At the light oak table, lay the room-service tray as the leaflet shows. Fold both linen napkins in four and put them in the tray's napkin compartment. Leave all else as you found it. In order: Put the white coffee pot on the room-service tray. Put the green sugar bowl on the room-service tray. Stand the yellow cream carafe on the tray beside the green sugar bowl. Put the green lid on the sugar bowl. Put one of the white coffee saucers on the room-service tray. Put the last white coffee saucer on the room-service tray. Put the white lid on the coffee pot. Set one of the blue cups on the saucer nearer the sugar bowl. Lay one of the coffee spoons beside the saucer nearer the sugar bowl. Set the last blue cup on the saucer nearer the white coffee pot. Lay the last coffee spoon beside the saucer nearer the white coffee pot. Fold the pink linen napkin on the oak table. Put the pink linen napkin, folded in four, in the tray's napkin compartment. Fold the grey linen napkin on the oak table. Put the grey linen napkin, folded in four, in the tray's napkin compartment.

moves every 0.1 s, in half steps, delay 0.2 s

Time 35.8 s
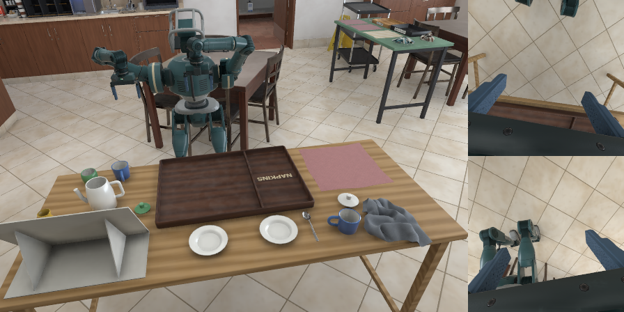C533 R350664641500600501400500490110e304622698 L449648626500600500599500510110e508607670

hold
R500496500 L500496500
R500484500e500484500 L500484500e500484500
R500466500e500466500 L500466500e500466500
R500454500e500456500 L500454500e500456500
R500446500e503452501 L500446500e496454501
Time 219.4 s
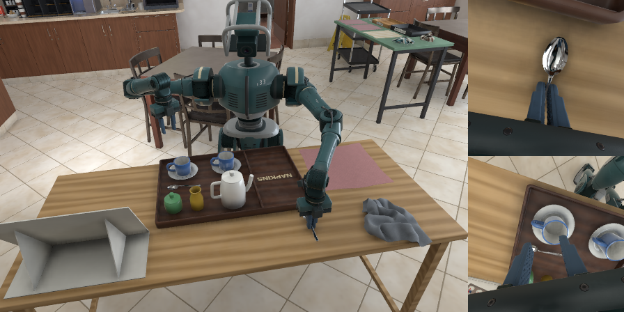C533 R423662544500600501577500564039e376633597 L561714453501600500599499516005e586644522

hold
L500490500498500501505
L500476500
L501464502501500502500
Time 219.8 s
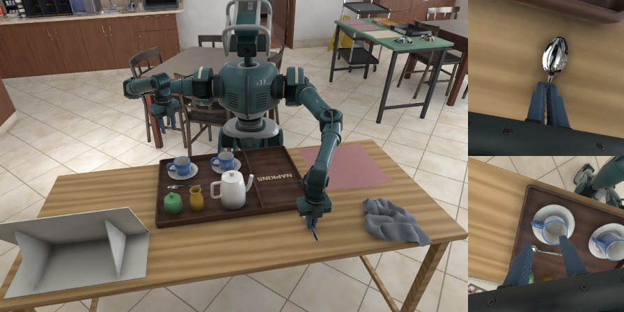C533 R423662544500600501577500564039e376633597 L561714453501600500599499516005e586644522

L500458504501498502500
L499458509
L500458511500498500500
L499464513500496500500
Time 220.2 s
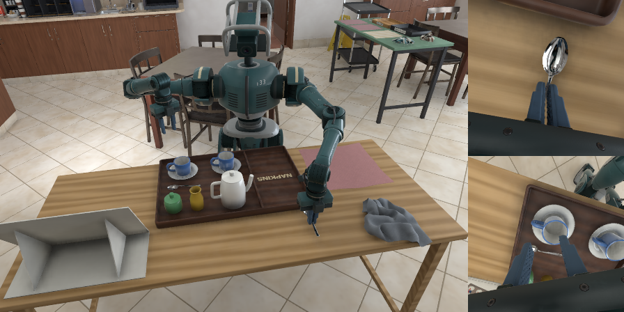C533 R423662544500600501577500564039e376633597 L561707454500600500599500516005e589641523

L497470516500494500500
L494476524502490499500
L493476533503486501500
L488478543501480502500
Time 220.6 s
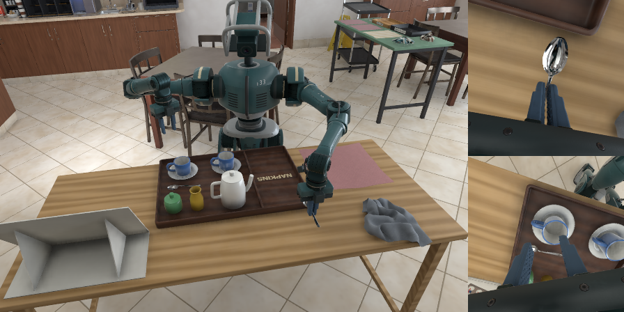C533 R423662544500600501577500564039e376633597 L560699457500600499598500519005e593636524

L485478551500476500500
L481480558500472500500
L478480562500470500500
L476482567502466499500
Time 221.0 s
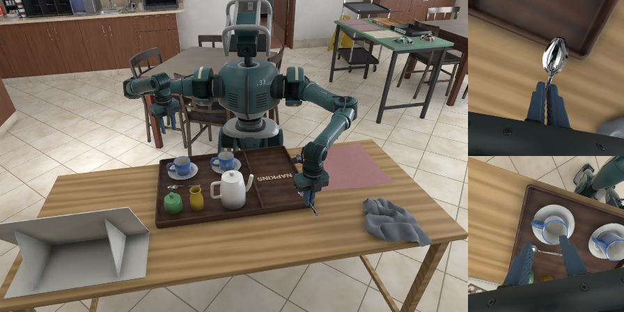C533 R423662544500600501577500564039e376633597 L558694465500600499594501533005e601633527

L473484570503464501500
L471484571503464501500
L471486571503462501500e518482514
L468488568500462500500
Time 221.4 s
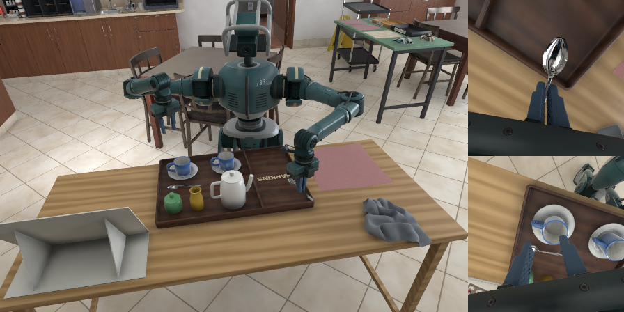C533 R423662544500600501577500564039e376633597 L553690480500600499584501555005e607630531

L467490564500464500500
L467492560502466499500
L467496553502466499500
L460498547500468500500
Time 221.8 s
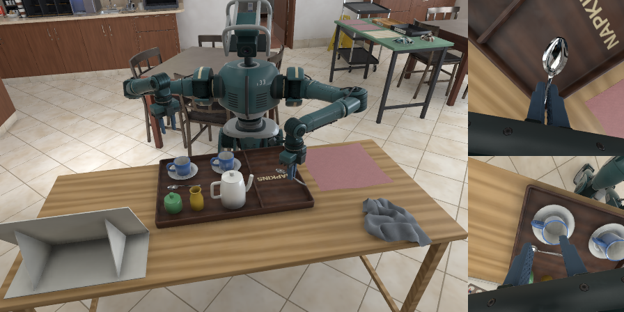C533 R423662544500600501577500564039e376633596 L546687494500600499566501575005e610627534

L454500543501470502500
L444502538501470502500
L431506537500468500500
L418508537502466499500
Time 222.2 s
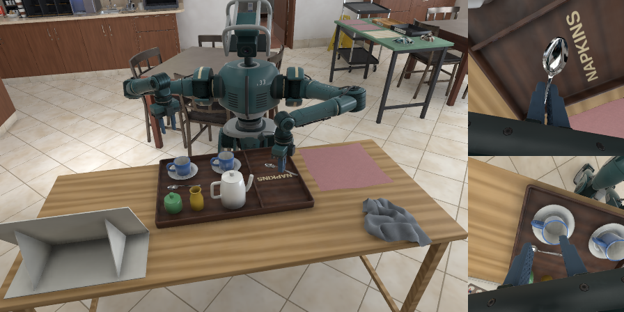C533 R423662544500600501577500564039e376633596 L538687505500600499546501589005e607625532

L408508535500466500500e423490467
L405508532500466500500e416490470
L406510529500468500500e411498474
L409514526501470502500e411502480
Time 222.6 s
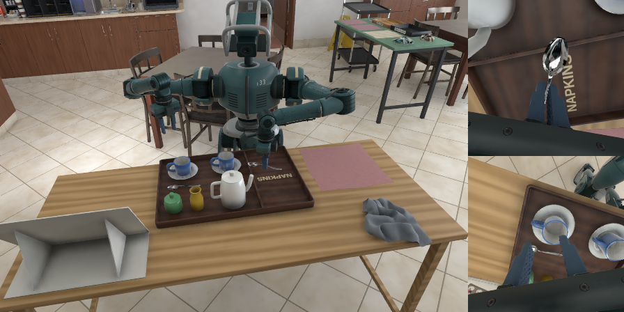C533 R423662544500600501577500564039e376633596 L520688513500600500523500597005e594624525

L418514520501472502500
L432514513500478500500
L443514509498484501500
L458518503498488501500
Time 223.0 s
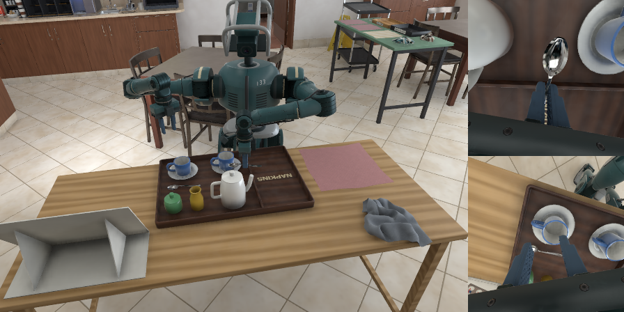C533 R423662544500600501577500564039e376633596 L501691518501600500500500600005e575624521

L470522499500492500500
L478526498501494502500
L480530497501494502500
L480536499500494500500
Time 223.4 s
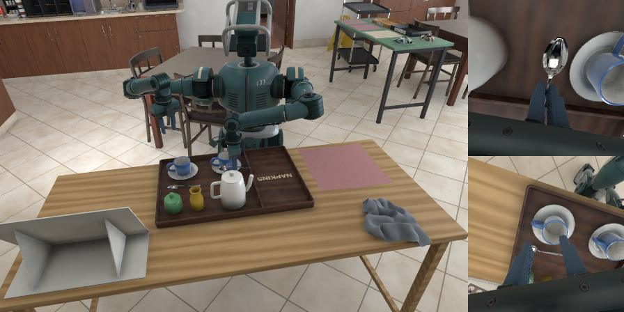C533 R423662544500600501577500564039e376633596 L491695519501600500490500600005e564626520

L483540500
L489538498498498501500
L493534498
L496528500500498500500
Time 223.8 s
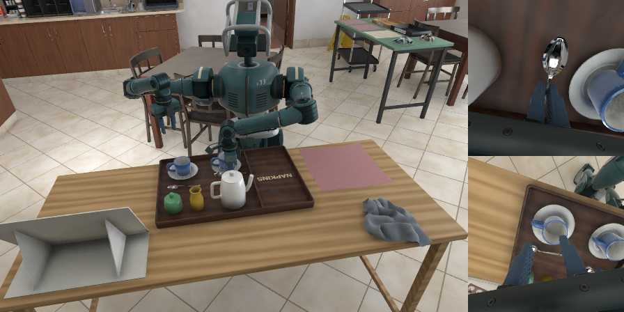C533 R423662544500600501577500564039e376633597 L487703519501600500486500599005e560631520

L498522501
hold
L500502500
hold
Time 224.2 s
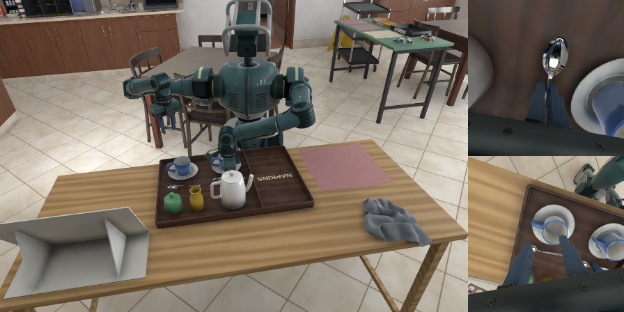C533 R423662544500600501577500564039e376633597 L486709519501600500485500599005e558635520

hold
L500500500
L500502500
L500504500
L500506500
L500506500
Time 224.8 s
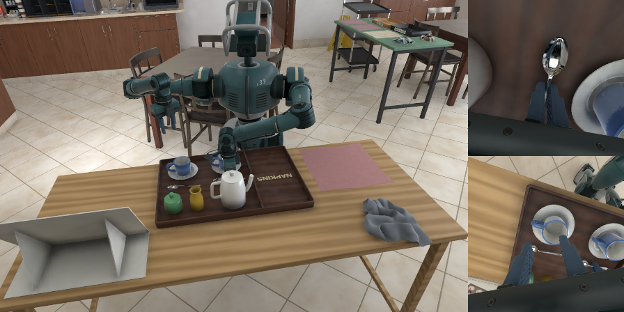C533 R423662544500600501577500564039e376633597 L486710519500600500485500599005e558635520

L500504500
L500504500
L500504500
L500506500
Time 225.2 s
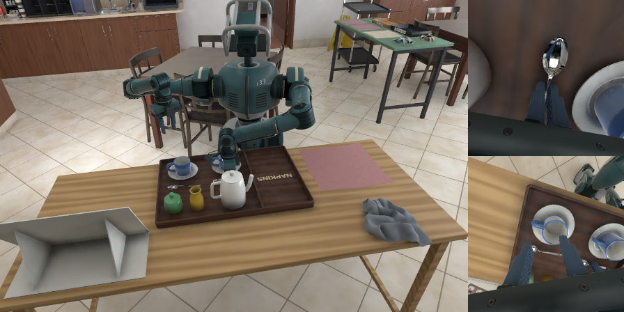C533 R423662544500600501577500564039e376633597 L486711519500600500485500599005e558635520

hold
L500504500
L500504500
L500500500
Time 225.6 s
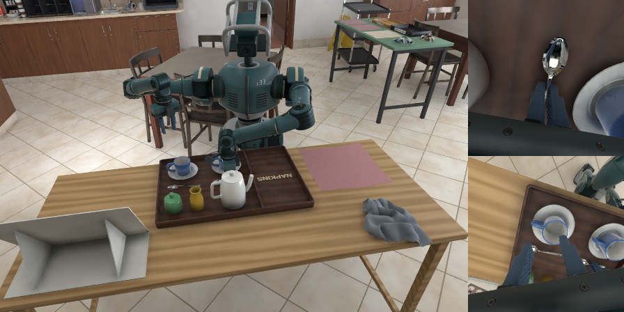C533 R423662544500600501577500564039e376633597 L486712519500600500485500599005e558636520

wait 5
L500500500500500500515
hold
hold
hold
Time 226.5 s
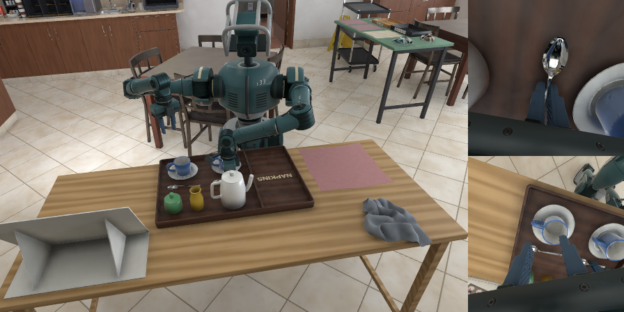C533 R423662544500600501577500564039e376633597 L486712519500600500485500599005e558636520

hold
hold
L500484500
L502468499
L502454499
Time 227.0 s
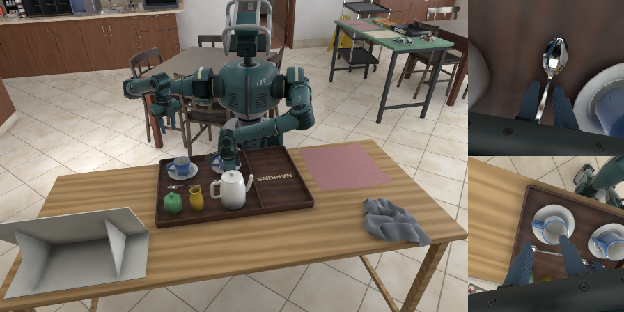C533 R423662544500600501577500564039e376633597 L486712519500600500485500599020e558636520

L503446501
L504440500
L506440500500500500503
L513444499500498500500
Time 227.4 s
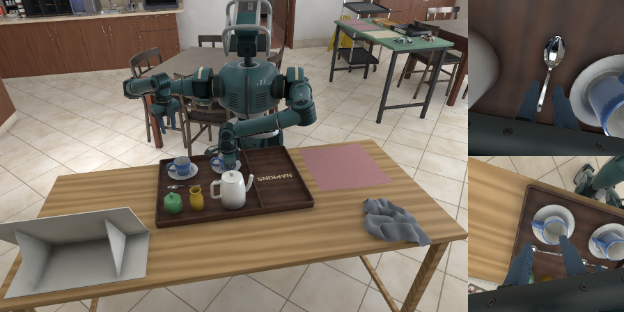C533 R423662544500600501577500564039e376633597 L486703519500600500485500599020e559631520

L518448502500496500500
L529450502500494500500
L539452500500490500505
L551454500500486500500
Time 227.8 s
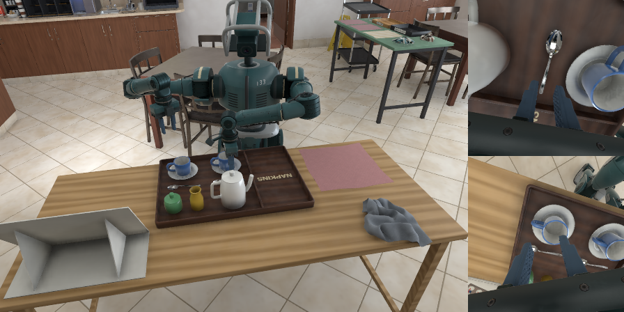C533 R423662544500600501577500564039e376633597 L489690519500600499484501599023e563625520

L563456502502484499503
L575458501502480499500
L584458500500478500503
L592460501500476500500
